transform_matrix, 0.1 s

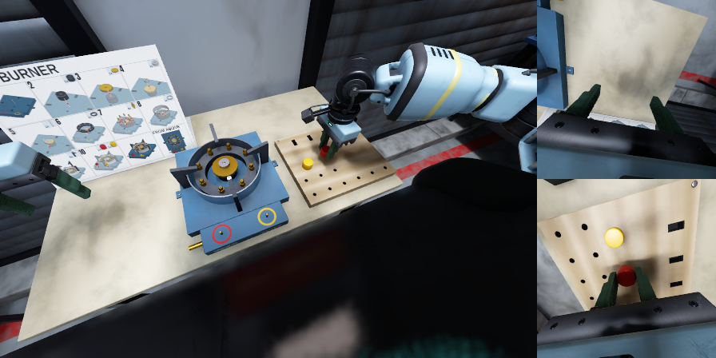R 452 -322 45, 0 0 -100, 100 -1 0, 31. L 479 303 137, 0 0 -100, 1 100 0, 87. Base. Head -22 58. Camera 184 -26 453, 49 -20 -85, -37 -93 0
right matrix: 0.007 1.000 0.001 0.452 1.000 -0.007 0.000 -0.322 0.000 0.001 -1.000 0.045; gripper: 0.031
left matrix: -1.000 0.007 -0.003 0.479 0.007 1.000 -0.002 0.303 0.003 -0.002 -1.000 0.137; gripper: 0.087
base: 0.000 0.000 0.000
head: -0.384 1.011

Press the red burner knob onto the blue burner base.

right matrix: 0.008 1.000 -0.001 0.437 1.000 -0.008 -0.001 -0.274 -0.001 -0.001 -1.000 0.061; gripper: 0.000
left matrix: -1.000 0.007 -0.003 0.479 0.007 1.000 -0.003 0.303 0.003 -0.003 -1.000 0.136
head: -0.382 1.011
